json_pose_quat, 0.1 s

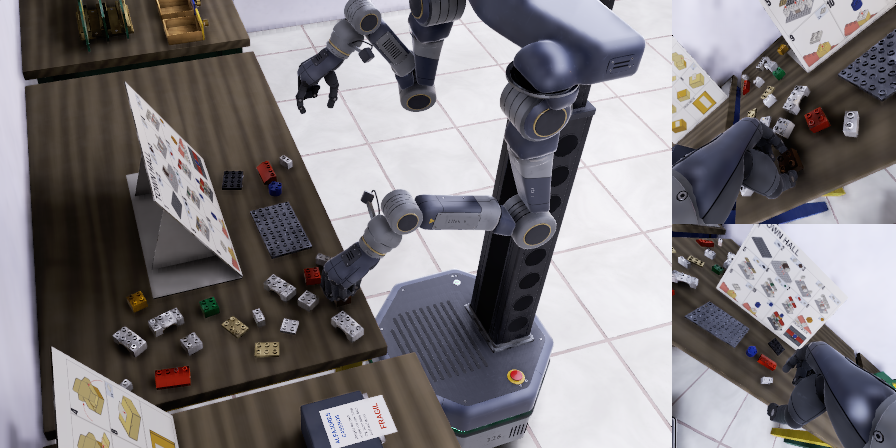R 346 -249 185, 0 0 -100, 100 0 0, 34, tips 15 13 124, 15 80 125, 6 44 74, -10 40 66, -21 39 59. L 437 183 22, 0 0 -100, -100 -2 0, 14, tips 15 -26 124, 15 -68 125, 6 -44 72, -10 -40 64, -21 -39 58. Base. Camera 822 1189 1243, -25 -68 -69, -94 33 1
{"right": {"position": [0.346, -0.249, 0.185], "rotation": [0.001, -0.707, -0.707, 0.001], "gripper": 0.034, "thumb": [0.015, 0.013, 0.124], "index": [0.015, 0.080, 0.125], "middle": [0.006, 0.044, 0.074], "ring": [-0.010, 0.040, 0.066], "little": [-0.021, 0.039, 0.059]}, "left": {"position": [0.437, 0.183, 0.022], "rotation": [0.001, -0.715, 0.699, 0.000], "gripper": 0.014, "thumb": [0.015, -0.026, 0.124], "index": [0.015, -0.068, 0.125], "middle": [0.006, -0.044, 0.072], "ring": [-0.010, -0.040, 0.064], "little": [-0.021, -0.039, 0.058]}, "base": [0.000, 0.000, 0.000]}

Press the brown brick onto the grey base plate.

{"right": {"index": [0.015, 0.081, 0.125], "little": [-0.021, 0.039, 0.060]}, "left": {"position": [0.437, 0.182, 0.032], "gripper": 0.000, "thumb": [0.017, -0.043, 0.119], "index": [0.017, -0.051, 0.120], "middle": [0.006, -0.044, 0.069], "ring": [-0.010, -0.040, 0.061], "little": [-0.020, -0.039, 0.055]}}
